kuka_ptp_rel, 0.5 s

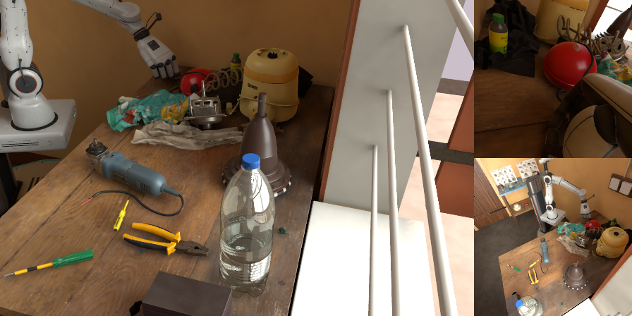R joints -20 0 120 -63 55 100, 598 79 764, 24 15 -96, 52 -85 0, 0, tips 25 55 154, 26 75 157, 9 62 96, -14 59 85, -31 57 77. Torso joints 239. Base. Camera 589 -1586 1511, 14 81 -56, 99 -15 3

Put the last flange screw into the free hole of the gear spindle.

PTP_REL {A1 0.89, A2 -0.77, A3 -0.76, A4 2.02, A5 -0.83, A6 -5.05}
SET_middle({middle_x 0.1, middle_y 0.0, middle_z 1.2})
